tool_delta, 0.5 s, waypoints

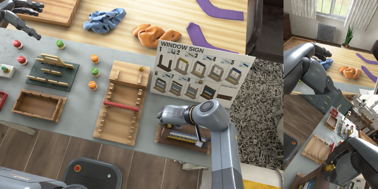R 104 779 182, 1 100 0, -95 1 32, 17, tips 16 29 123, 25 62 125, 6 63 124, -14 43 56. L -333 541 461, 74 67 8, 14 -3 -99, 96, tips 17 13 122, 29 -106 123, 6 -107 125, -18 -107 121. Base. Camera 1858, 0 93 36, 100 0 0

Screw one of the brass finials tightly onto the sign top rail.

R501500500500500566485t503516496i499490497m500495498r500500500 L500500500500500500500
